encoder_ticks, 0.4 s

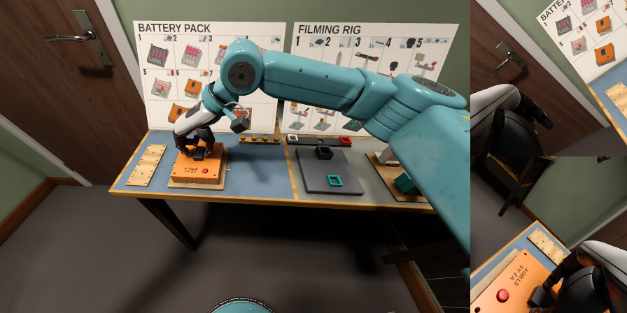R joints 110 22 -79 100 92 -63 0, 527 39 52, 0 0 -100, 21 98 0, 17, tips 15 25 125, 15 69 126, 6 43 73. L joints 150 75 -85 121 94 -96 46, 479 327 216, 0 0 -100, -100 1 0, 29, tips 15 -16 125, 16 -77 126, 7 -44 74. Torso joints 98. Base. Head -9 49. Camera 249 -12 342, 65 -10 -75, -16 -99 0
3301,2299,1146,3184,3092,1327,2048,17,15,25,125,15,69,126,6,43,73,3750,2900,1081,3428,3122,959,2576,29,15,-16,125,16,-77,126,7,-44,74,98,0,0,2048,1947,2602

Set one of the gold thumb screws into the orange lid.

3331,2309,1163,3196,3101,1303,2092,17,15,24,125,15,69,126,6,44,74,3736,2847,1080,3439,3110,966,2645,21,15,-21,125,16,-70,126,7,-43,73,98,0,0,2048,1946,2601
